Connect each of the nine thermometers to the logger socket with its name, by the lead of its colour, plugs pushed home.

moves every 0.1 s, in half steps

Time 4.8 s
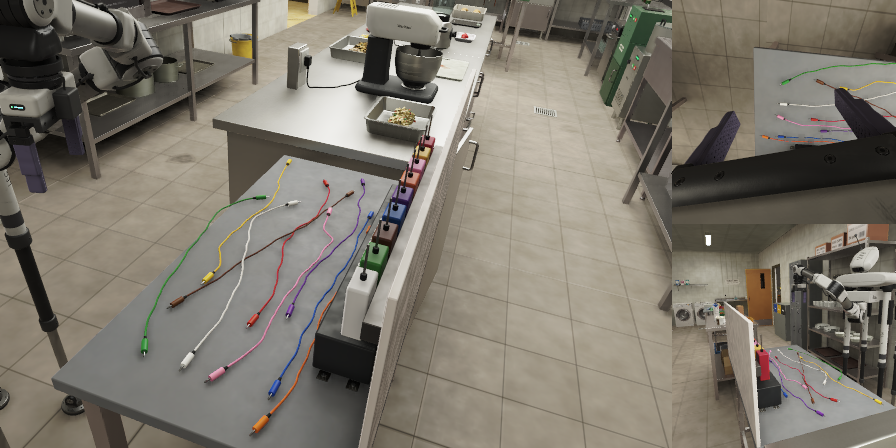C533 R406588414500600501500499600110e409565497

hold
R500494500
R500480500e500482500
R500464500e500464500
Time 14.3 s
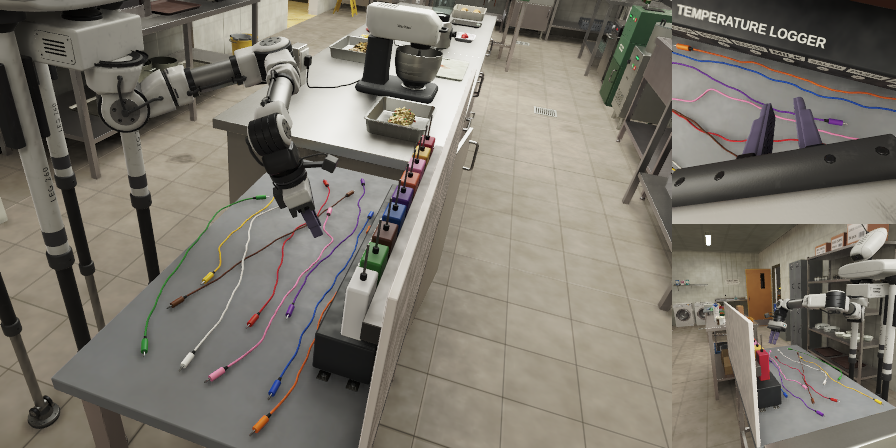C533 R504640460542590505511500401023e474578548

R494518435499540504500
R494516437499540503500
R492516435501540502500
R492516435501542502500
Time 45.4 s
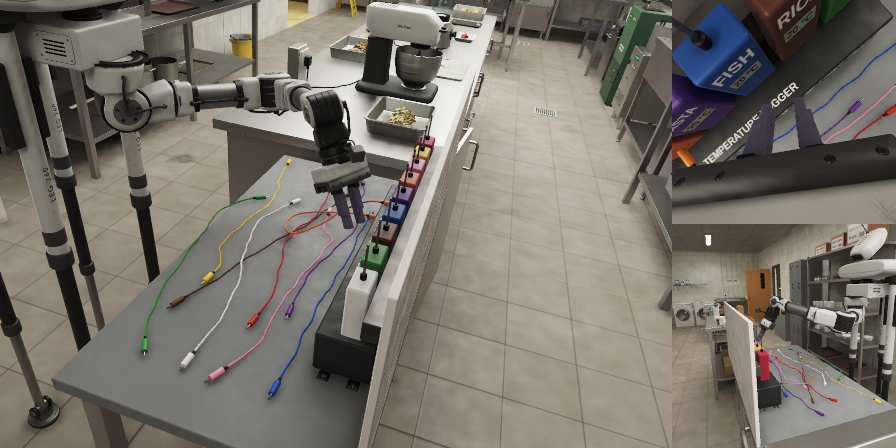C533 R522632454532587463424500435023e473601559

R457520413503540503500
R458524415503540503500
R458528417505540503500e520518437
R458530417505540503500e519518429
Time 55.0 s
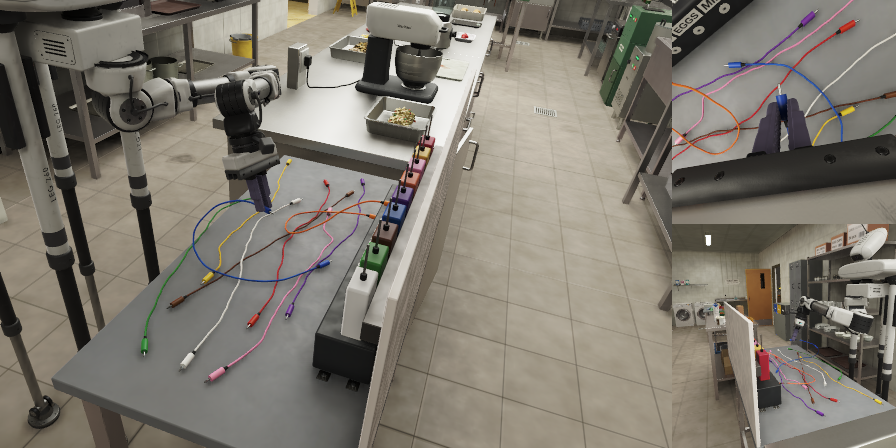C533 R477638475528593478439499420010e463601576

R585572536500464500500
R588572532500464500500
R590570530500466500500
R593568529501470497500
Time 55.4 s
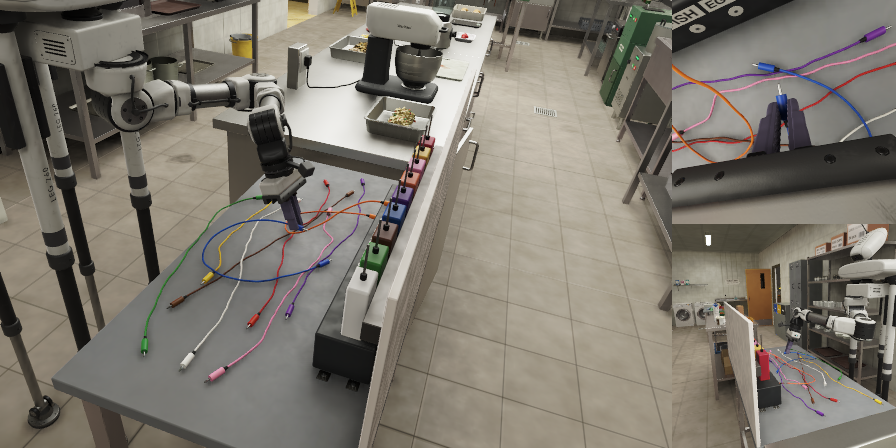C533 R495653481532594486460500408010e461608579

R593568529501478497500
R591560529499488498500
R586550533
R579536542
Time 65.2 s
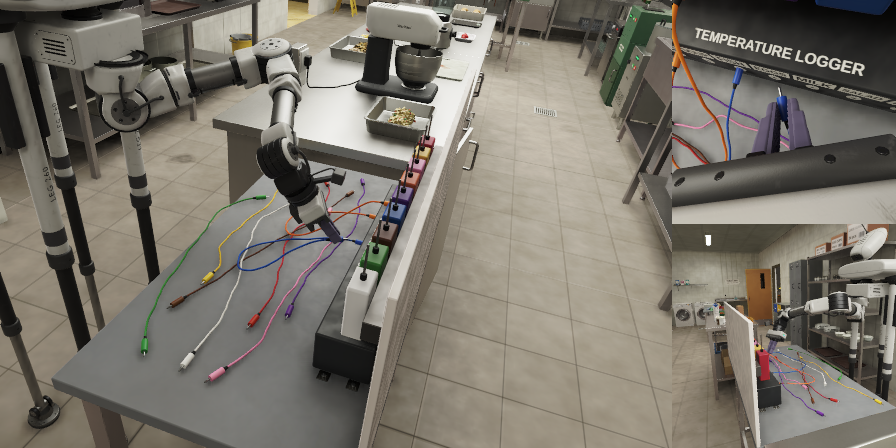C533 R516648469556583507512500401011e473580552

R520456464499540503500
R522456464500538500500
R524458463500538500500
R527462466500538500500
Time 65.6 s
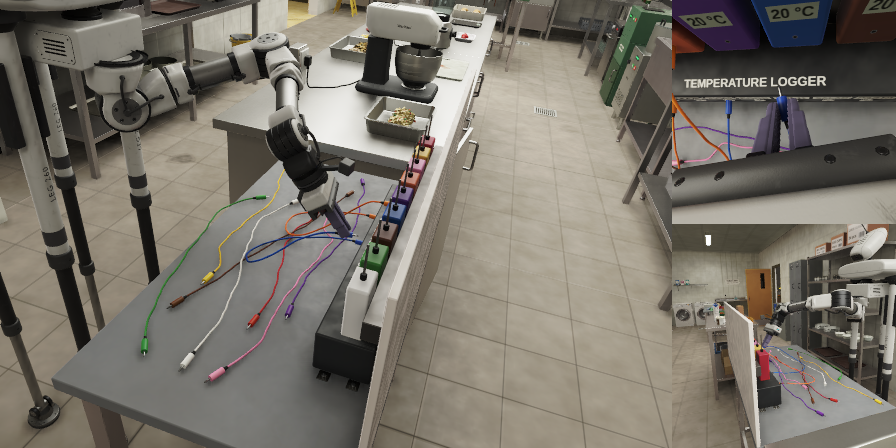C533 R520640461555583492485500401011e471577555

R533472471500534500500
R532486475500528500500
R530496482500518500500
R524500488
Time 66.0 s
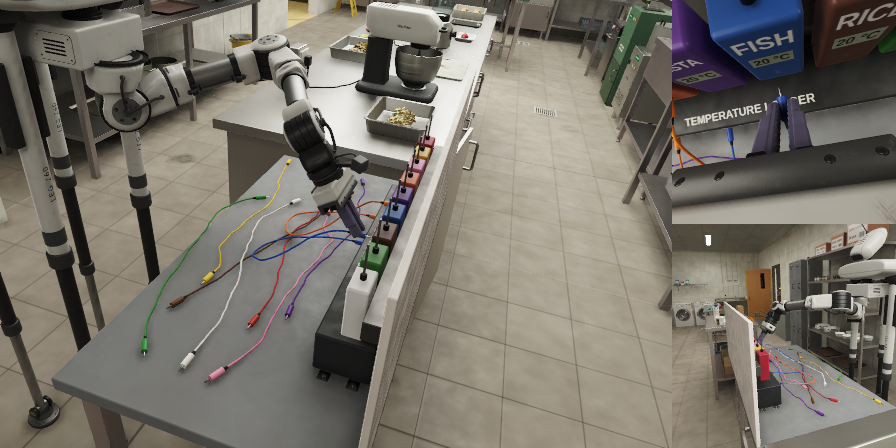C533 R526637457553583482468500405011e471578555

R515502495500504500500
hold
hold
hold
R503500497499500496500
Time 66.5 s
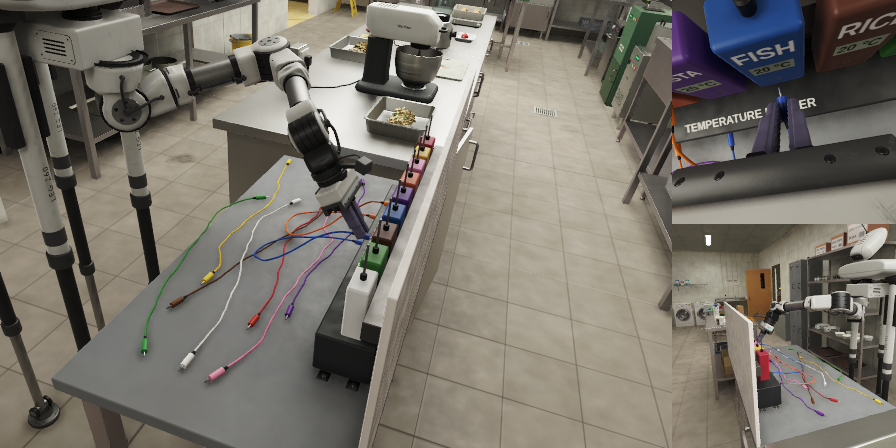C533 R527637456553583482467500406011e472579554

R506502494498502494500
R507502496
R508500498499502498500
R508500498
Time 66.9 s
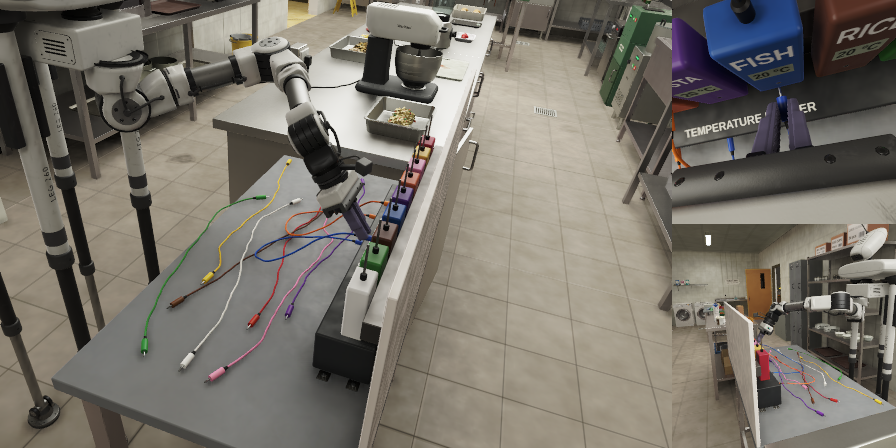C533 R529637456555581481466500406011e472579554

R510500497
R510500497
R510500497
hold
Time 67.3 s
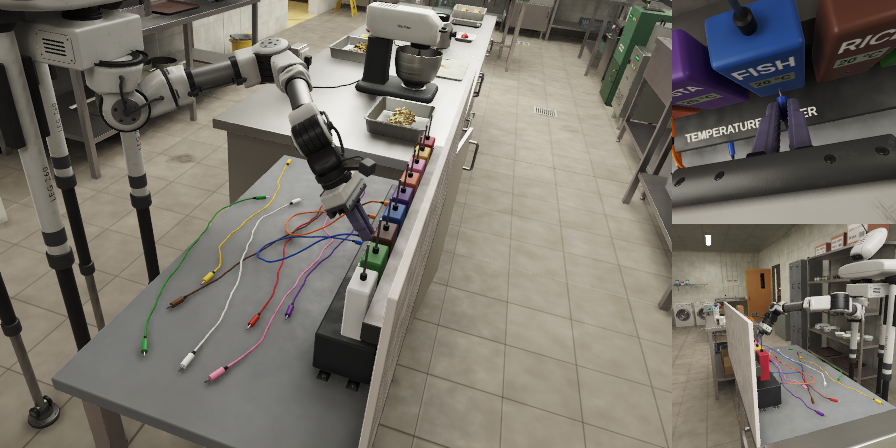C533 R530637455555581480466500406011e472580553

hold
hold
R508500498
R513500496
R517502494
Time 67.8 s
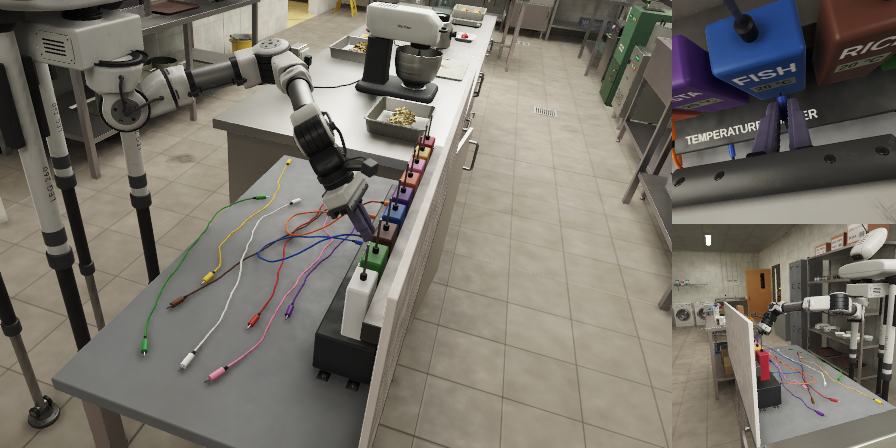C533 R531637455555581480466500406011e473580553

R517502494
hold
R510502497
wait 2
R506502498
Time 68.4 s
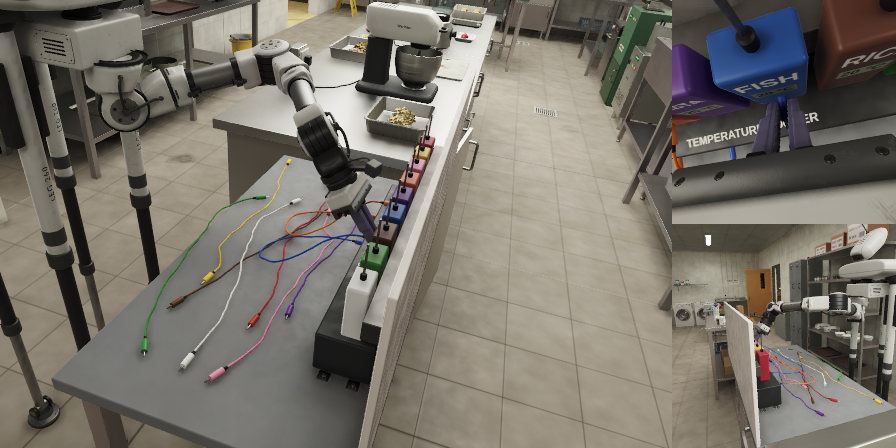C533 R533637454554582481466500406011e473580552

R502502499
R500502500
R498502501499500498513
hold
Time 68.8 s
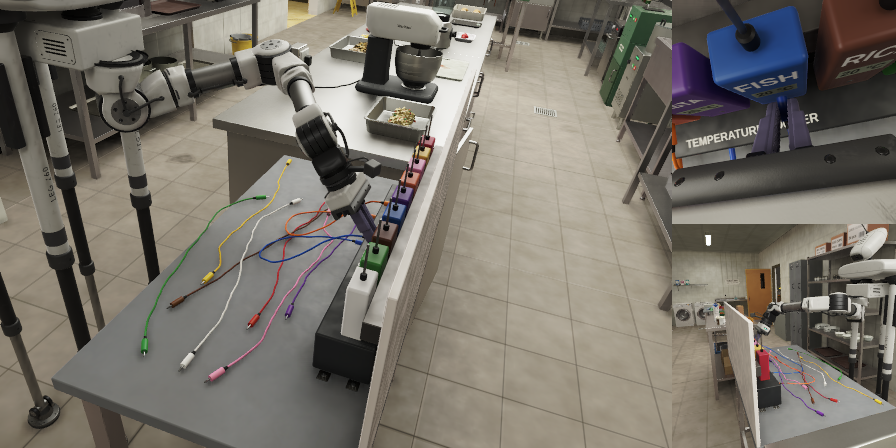C533 R533637454555581480466500406011e473580552

hold
hold
hold
hold
R500498500
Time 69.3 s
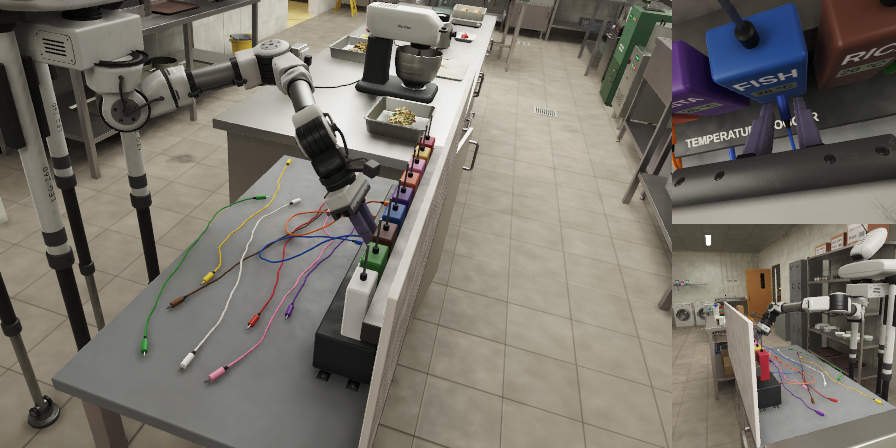C533 R532637454555581480466500406024e473580552

R496494501
R493488504
R486480515500498500500
R480472528500492500500
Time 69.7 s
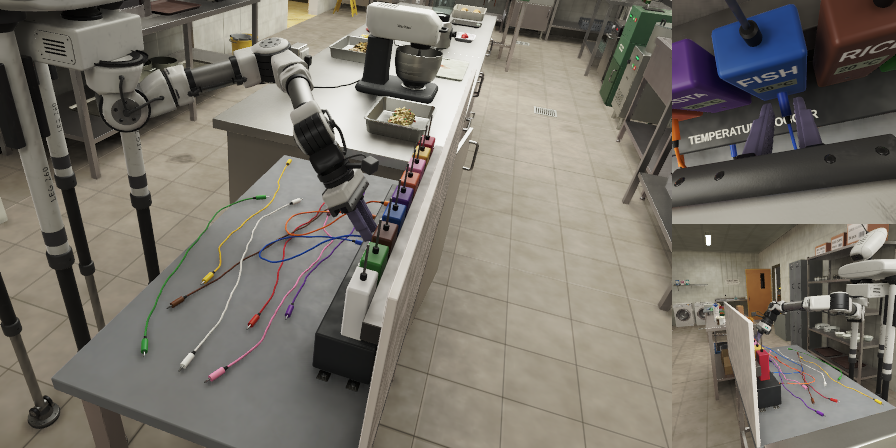C533 R531635455555581480466500406024e472579554

R477468545499480503500
R475472559499470503500
R477482566501462502500
R478490570501460502500e484488522
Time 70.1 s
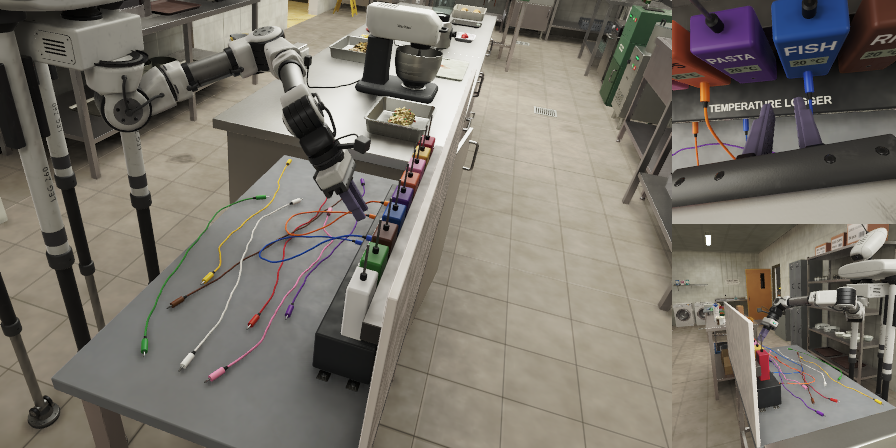C533 R527630464557581488480499402024e468574559

R480498569501458502500e491510524
R483504571501458504500e493514523
R484508568501458504500
R485512570501458502500
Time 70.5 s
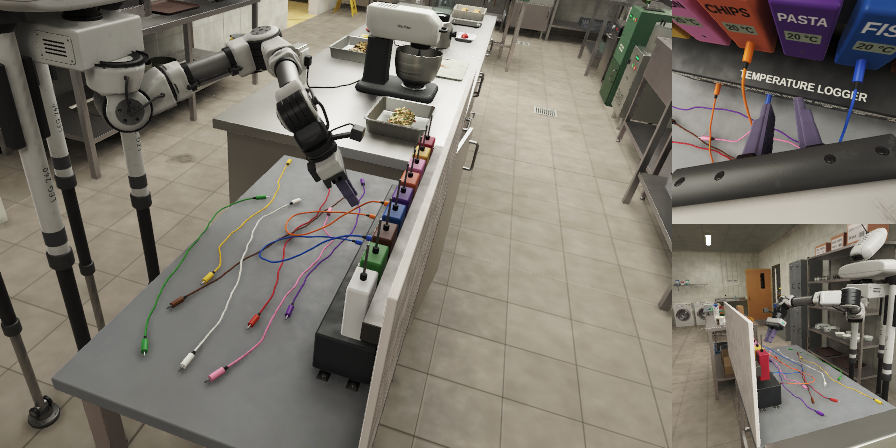C533 R523630479556583505509500400024e466575564

R482514569501458502500
R483518571499458503500
R484522568499458503500
R486524568499458503500
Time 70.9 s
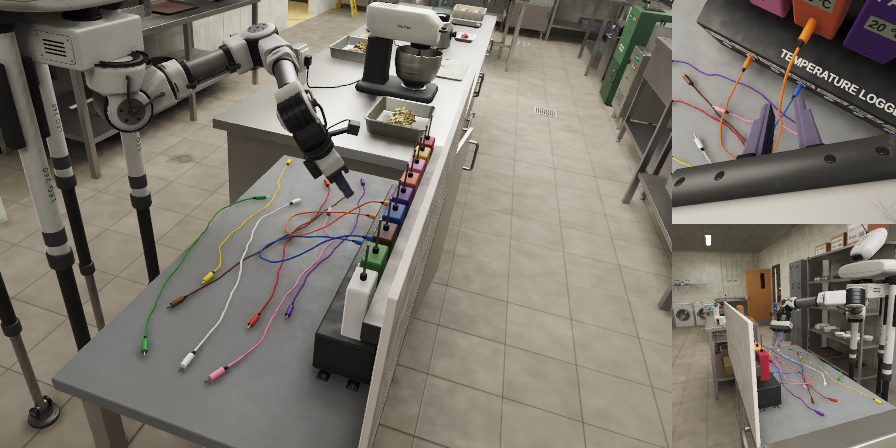C533 R520634494550584522541499409024e463575568

R485526564501458502500
R485530564499458503500
R485534564499458503500
R487536563499458503500e492502513
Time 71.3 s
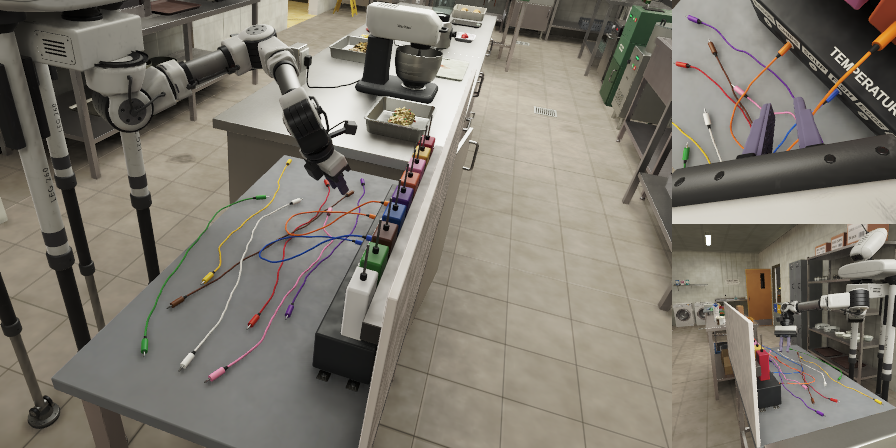C533 R517640507540585534566499425024e462577572

R488538561499458503500e493500511
R489540556498458501500
R486544553498458501500
R487548550498458501500
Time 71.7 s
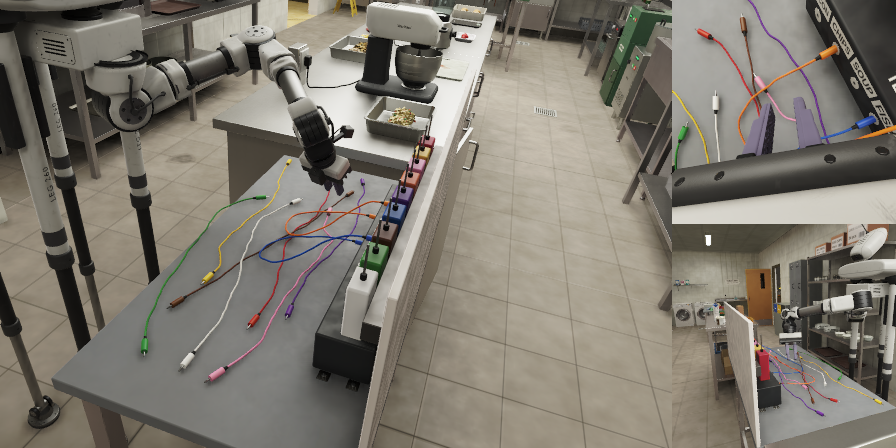C533 R514648519528586544585499447024e461579574

R488552548498458501500
R491556543498460501500
R491560532499464503500
R495558523498470501500
